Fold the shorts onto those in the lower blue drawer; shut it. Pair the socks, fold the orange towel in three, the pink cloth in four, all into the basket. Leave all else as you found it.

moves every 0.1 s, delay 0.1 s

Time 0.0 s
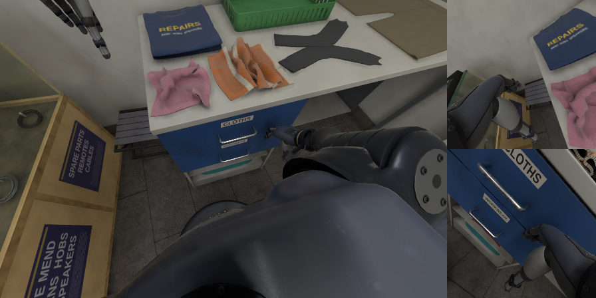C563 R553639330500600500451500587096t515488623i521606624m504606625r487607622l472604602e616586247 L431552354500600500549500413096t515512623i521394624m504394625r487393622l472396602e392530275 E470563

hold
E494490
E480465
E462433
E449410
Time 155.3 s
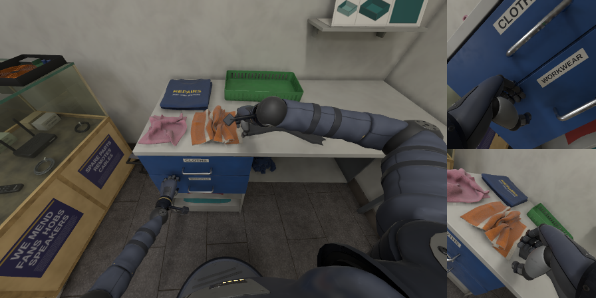C548 R519600370496598517476482596031t515524624i521570625m504570625r488570621l472573609e606563318 L440690362501582558498558418031t515477624i521430625m504431625r488430621l472427609e424629245 E486549

L501499509
L501499509
L501499510
L501499511499501499500m500487503
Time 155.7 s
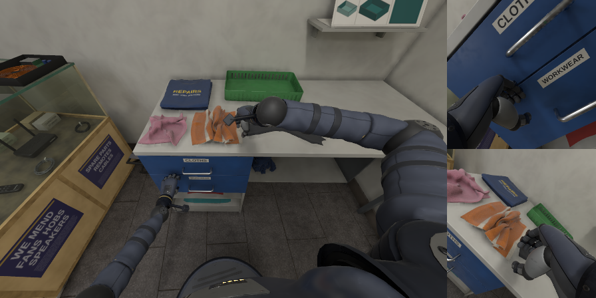C548 R519600370496598517476482596031t515524624i521570625m504570625r488570621l472573609e606563319 L440690364501581558498558419029t515477624i521430625m504436623r488430621l472427609e424628248 E486549

L501500512m500484504
L500501501499500500500m500482504
Lm500479505r500497501
L500500503499501500500m500482503
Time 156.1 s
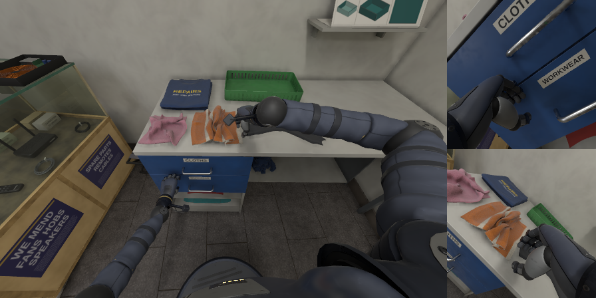C549 R519600370496598517476482596031t515524624i521570625m504570625r488570621l472573609e606563318 L440690363501581558499558419031t515477624i521430625m504431625r488430622l472427609e424629246 E486549

hold
hold
L501498506
L501498506499501500500
Le497498506
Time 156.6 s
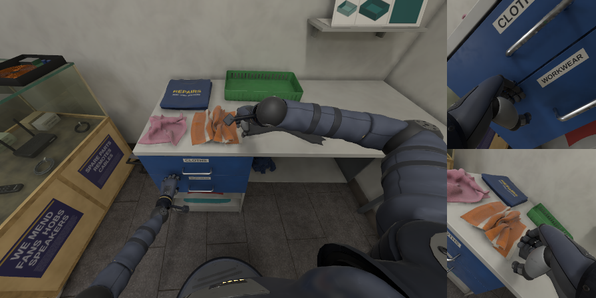C548 R519600370496598517476482596031t515524624i521570625m504570625r488570621l472573609e606563318 L440691363501582558499558418032t515477624i521430625m504430626r488429622l472427609e424628247 E486549

L501498506e493496507
L501498504t500505500i500495500m500480501r500495500l500495500e492496505
L501498497t500506500i500494500m500478500r500494500l500494500
L500496488m500478500
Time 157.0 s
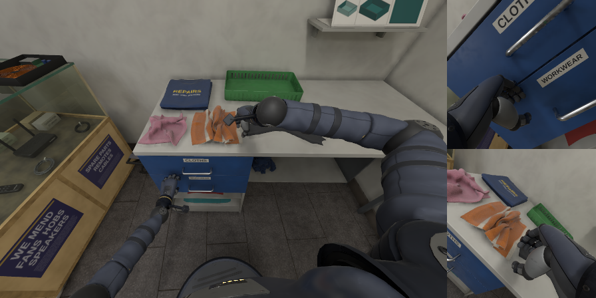C549 R519600370496598517476482596031t515524624i521570625m504570625r488570621l472573609e606563318 L440691362501582557499557418037t515479624i521427625m504427626r488426622l472424609e421628246 E486549

L499495477m501482500
L499495468499501500500m501493500
L498490463498501500500m500511500
R499500500 L495482466498500500500m499515499
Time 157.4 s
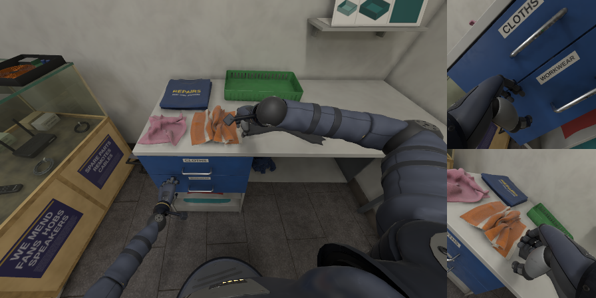C549 R519600370496598517476482596031t515524624i521570625m504570625r488570621l472573609e606563318 L440688348502583556498556417050t515483624i521424625m505410626r488423622l472421609e420630231 E486549

L493476475498499500500m499513499
L491473483496498500500
L490470487494497500500
L489466489493497500500e454472505
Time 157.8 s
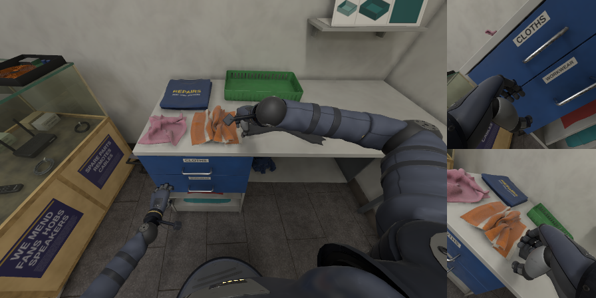C549 R519600370496598517476482596031t515524624i521570625m504570625r488570621l472573609e606563318 L436675339500586552500552414044t515483624i521424625m504423625r488423622l472421609e403622225 E486549

L488463491493497499500e459472507
R501500499 L488461494493497499500e466473508
L489461497493497500500e471475510
L490460500494497500500e476477512
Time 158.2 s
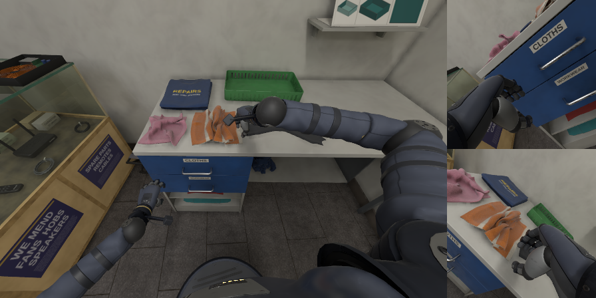C549 R519601370496598517476482596031t515524624i521570625m504570625r488570621l472573609e606563318 L431659336498591542504542410044t515483624i521424625m504423625r488423622l472421609e387610228 E486549

L490460502494497499500
R500499500 L490459503494497499500
L491459503494498499500
L491459504495498500500
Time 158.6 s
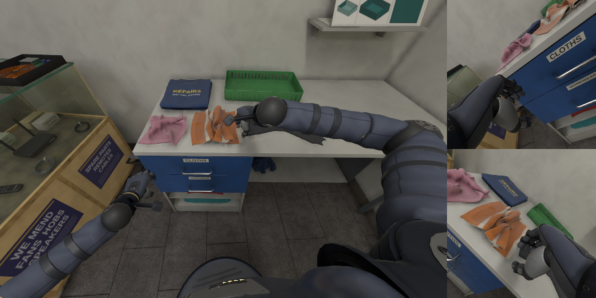C549 R519600370496598517477482596031t515524624i521570625m504570625r488570621l472573609e606563318 L426641337497594534509534406044t515483624i521424625m504423625r488423622l472421609e379601234 E486549

L492459505495497500500
L493459505495497499500e491482519
L495460507494497499500
L496460510494497499500
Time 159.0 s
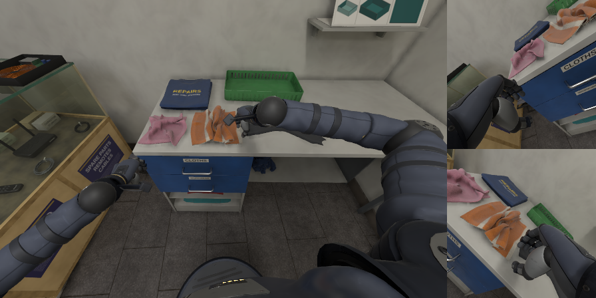C549 R519600370496598517476482596031t515524624i521570625m504570625r488570621l472573609e606563318 L423623339496597526513526404044t515483624i521424625m504423625r488423622l472421609e375593242 E486549

L498462516494496499500
L499465522494496499500
L499468525495496499500
L500473526496496499500
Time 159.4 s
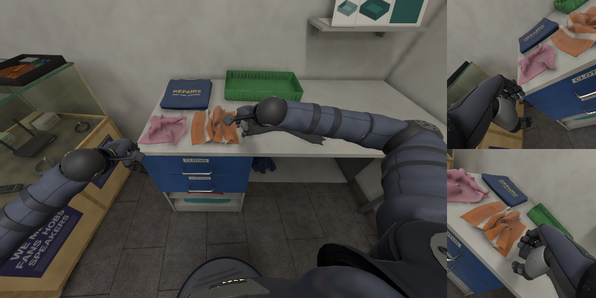C549 R519600370496598517477482596031t515524624i521570625m504570625r488570621l472573609e606563318 L422607347497598517519517403044t515483624i521424625m504423625r488423622l472421609e378590257 E486549

R500500500 L500479523496497499500
L500484518497498500500
L500490511499499500500
L500496504500499500500
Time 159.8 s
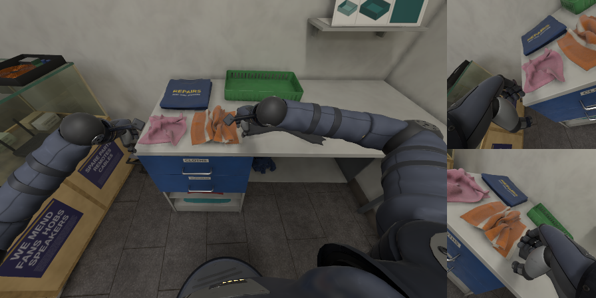C549 R519600370496598517476482596031t515524624i521570625m504570625r488570621l472573609e606563318 L423600355497599513522513403044t515483624i521424625m504423625r488423622l472421609e382587268 E486549

hold
L500500500
hold
B500500499
B500500494
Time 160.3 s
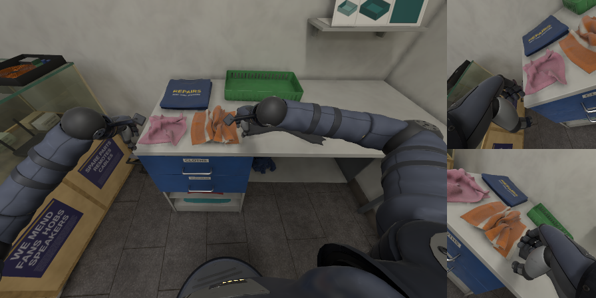C549 R519600370496598517476482596031t515524624i521570625m504570625r488570621l472573609e606563318 L423599356497599513523513404044t515483624i521424625m504423625r488423622l472421609e383587268 E486549

B500500486
B500500478
L502500500 B500500472
R501500500 B500500466
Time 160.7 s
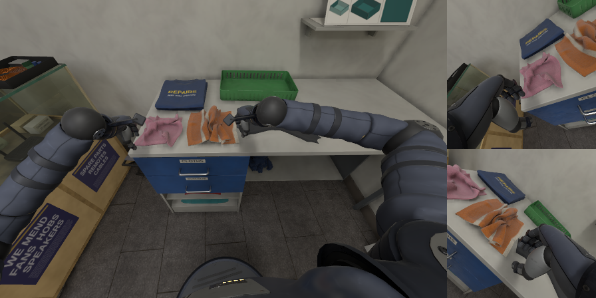C549 R519600370496598517476482596031t515524624i521570625m504570625r488570621l472573609e607563317 L423599356497599513523513404044t515483624i521424625m504423625r488423622l472421609e383587270 E486549

R501500500 B500500460
B500500454
B500500449
R501500500 L501500501 B500500443
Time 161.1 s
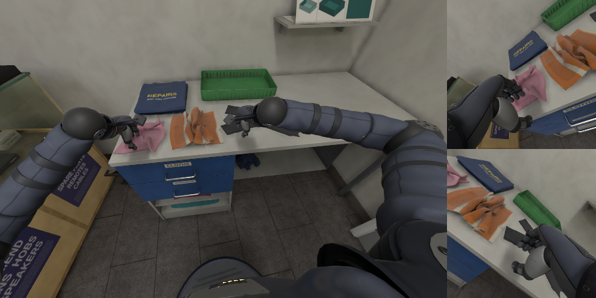C549 R519600370496598517476482596031t515524624i521570625m504570625r488570621l472573609e608563315 L423600356497599513523513404044t515483624i521424625m504423625r488423622l472421609e384587271 E486549

B500500438
R501500499 B500500434
B500500431
B500500428
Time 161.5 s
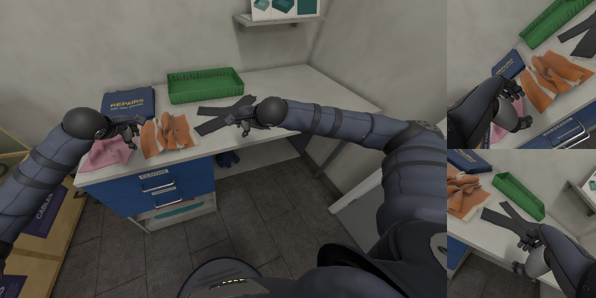C549 R520600370496598517476482596031t515524624i521570625m504570625r488570621l472573609e606563317 L423600356497599513523513404044t515483624i521424625m504423625r488423622l472421609e383587269 E486549

B500500424
L501499500 B500500421
R501499500 B500500420
L501500500500501500500 B500500419
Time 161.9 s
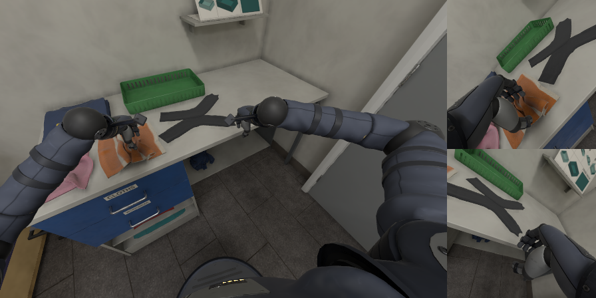C549 R520600370496598517476482596031t515524624i521570625m504570625r488570621l472573609e609563314 L423599356497599513523513404044t515483624i521424625m504423625r488423622l472421609e384587273 E486549

L500500499 B500500418
B500500417
B500500417
B500500418
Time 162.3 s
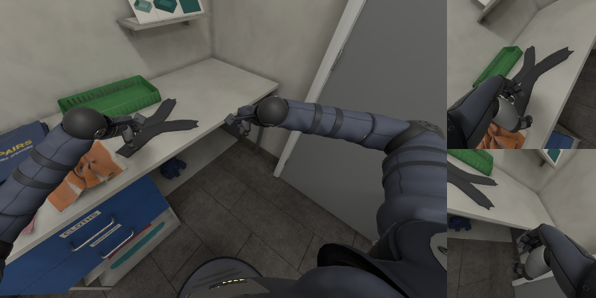C549 R520600370496598517476482596031t515524624i521570625m504570625r488570621l472573609e606563317 L423600356497599512522513403044t515483624i521424625m504423625r488423622l472421609e383587269 E486549

B500500420
B500500423
B500500426
B500500429
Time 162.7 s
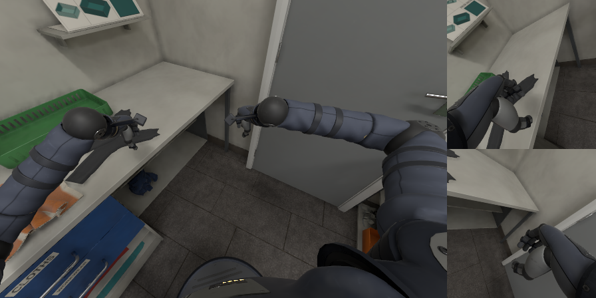C549 R520600370496598517476482596031t515524624i521570625m504570625r488570621l472573609e609563314 L423600356497599512522513403044t515483624i521424625m504423625r488423622l472421609e384587272 E486549

B500500432
B500500436
B500500441
R499500500 B500500446
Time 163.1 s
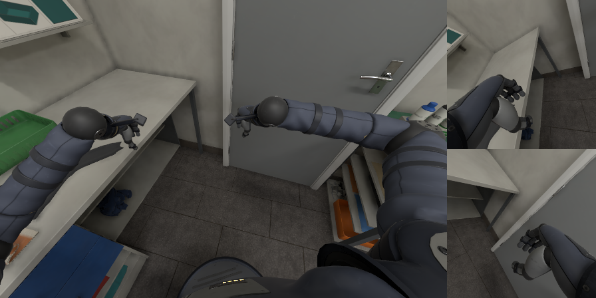C549 R520600370496598517476482596031t515524624i521570625m504570625r488570621l472573609e608563315 L423600356497599512522513403044t515483624i521424625m504423625r488423622l472421609e384587271 E486549

B500500451
L499500500 B500500457
B500500463
R499500499 L499500499 B500500470
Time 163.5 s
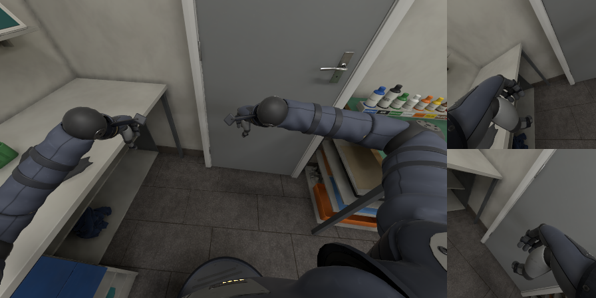C549 R520600370496598517476482596031t515524624i521570625m504570625r488570621l472573609e606563317 L423600356497599512522513403044t515483624i521424625m504423625r488423622l472421609e383587269 E486549

L499500499500499500500 B500500476
B500500482
R498500500 L499500499 B500500489
B501500496
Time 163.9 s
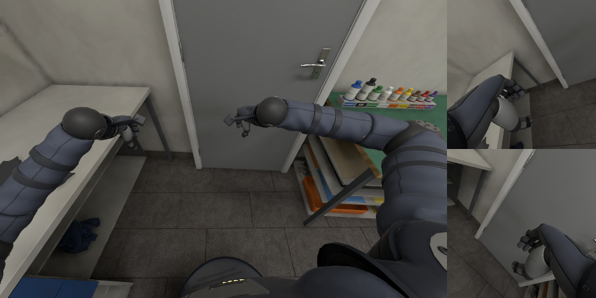C549 R519600370496598517476482596031t515524624i521570625m504570625r488570621l472573609e606563318 L423600356497599512523513404044t515483624i521424625m504423625r488423622l472421609e383587268 E486549

B507500500
L499500500 B518500501
R500501502 B532500500
B543500500
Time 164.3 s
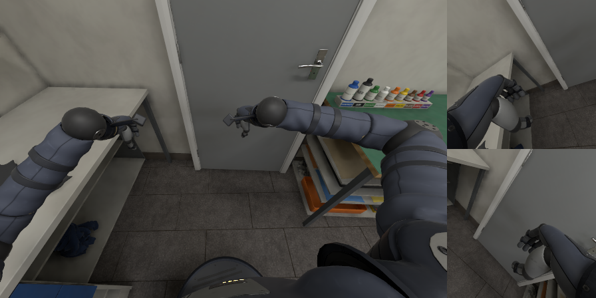C548 R519600370496598518477482595031t515524624i521570625m504570625r488570621l472573609e605564319 L423599356497599513523513404044t515483624i521424625m504423625r488423622l472421609e382587270 E486549

B552500500
B558500500
B561500500
B560500500
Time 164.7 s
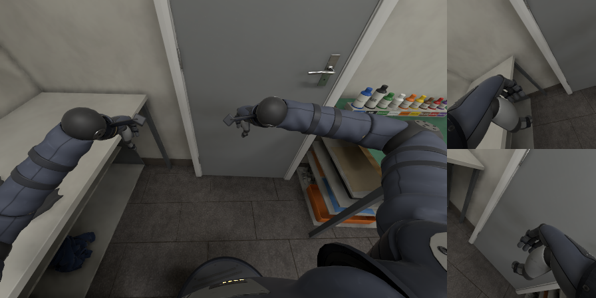C549 R519600370496598517476482596031t515524624i521570625m504570625r488570621l472573609e606563318 L423599356497599512523513404044t515483624i521424625m504423625r488423622l472421609e383587268 E486549

B557500500
B551500500
B542500500
B531500500
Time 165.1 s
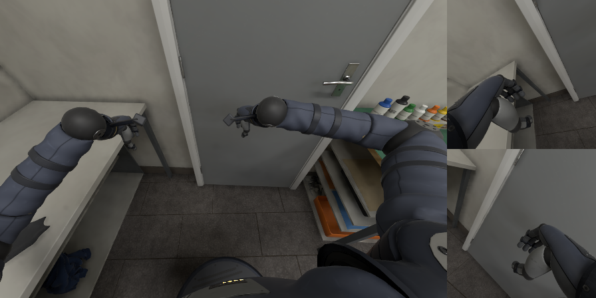C549 R519601369496598517476483596031t515524624i521570625m504570625r488570621l472573609e605563319 L423600355497599512523513403044t515483624i521424625m504423625r488423622l472421609e382587270 E486549

B519500500
hold
B501500505
B502500513
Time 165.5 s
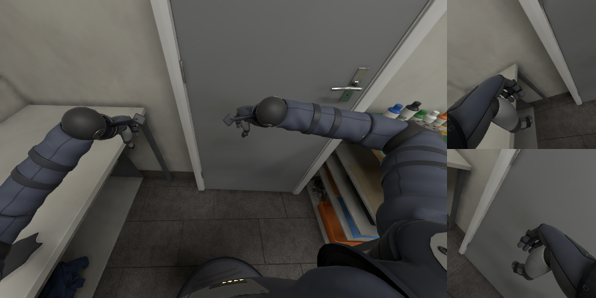C549 R519601370496598517476483596031t515524624i521570625m504570625r488570621l472573609e606563318 L423600355497599512523512403044t515483624i521424625m504423625r488423622l472421609e383587267 E486549

B505500522
L498502502 B507500530
R498501502 B509500537
B511500544
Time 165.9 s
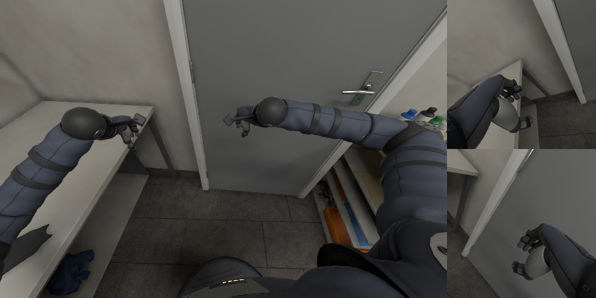C549 R519601370496598517476482596031t515524624i521570625m504570625r488570621l472573609e604563320 L423600355497599512523513404044t515483624i521424625m504423625r488423622l472421609e382587267 E486549

R499499499 L499499499 B513500551
B515501558
B516501563
L498501500 B517501567
